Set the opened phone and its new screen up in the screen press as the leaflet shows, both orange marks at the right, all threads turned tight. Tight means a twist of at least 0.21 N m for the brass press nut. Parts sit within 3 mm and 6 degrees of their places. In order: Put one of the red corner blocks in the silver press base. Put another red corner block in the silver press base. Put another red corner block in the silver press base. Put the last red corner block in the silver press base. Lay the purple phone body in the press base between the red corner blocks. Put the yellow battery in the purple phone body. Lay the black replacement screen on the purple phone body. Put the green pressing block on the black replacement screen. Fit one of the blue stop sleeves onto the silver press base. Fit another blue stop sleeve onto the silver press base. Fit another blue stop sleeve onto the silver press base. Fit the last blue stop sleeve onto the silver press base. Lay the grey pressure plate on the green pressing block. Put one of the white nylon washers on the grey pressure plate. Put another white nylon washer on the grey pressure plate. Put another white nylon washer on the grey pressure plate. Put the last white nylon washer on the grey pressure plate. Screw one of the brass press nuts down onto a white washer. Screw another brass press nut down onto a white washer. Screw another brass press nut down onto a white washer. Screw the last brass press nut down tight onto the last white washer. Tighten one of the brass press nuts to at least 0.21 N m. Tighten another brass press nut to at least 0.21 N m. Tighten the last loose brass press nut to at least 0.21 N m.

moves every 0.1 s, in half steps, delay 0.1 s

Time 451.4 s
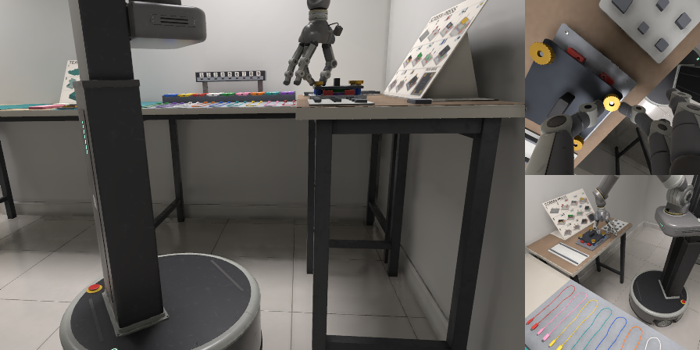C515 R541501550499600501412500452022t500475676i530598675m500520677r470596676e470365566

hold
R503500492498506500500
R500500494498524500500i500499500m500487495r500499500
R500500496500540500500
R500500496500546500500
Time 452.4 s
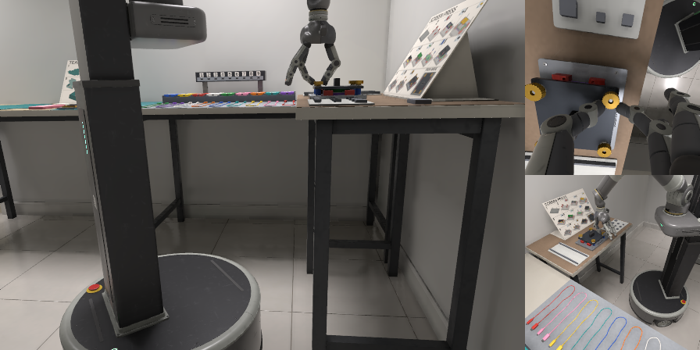C515 R542501552500600501400500505017t500475675i530595676m500516676r470594676e467371574

hold
Rt500507498m500494498e495510510
Rt500502499m500498499
Rt500499500m500501500
Rt500498500m500502500
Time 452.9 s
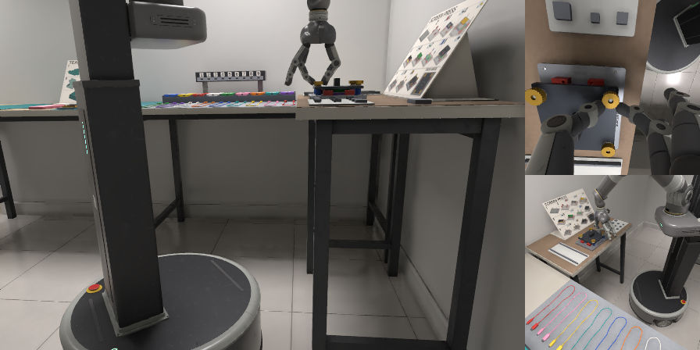C515 R542501552500600501400500509018t500475675i530595677m500516676r470594676e466373575

Rt500497500m500503500
Rt500497500i500502499m500505500r500502499
Rt500496500i500516491m500508501r500515492
Ri500522487m500508502r500520489
Rt500497500i500522486r500520488
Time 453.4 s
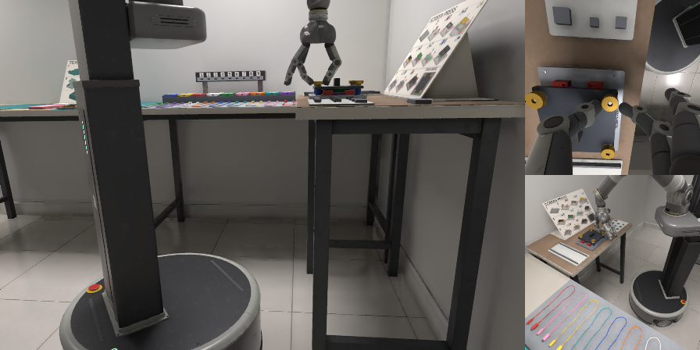C515 R541501551500600501400500509030t500469676i530599675m500522676r470598674e466373575

Rt500501500i500515489r500516489
Ri500508493r500511492
Ri500504496m500501500
Ri500504497r500502498
Ri500503497r500502498
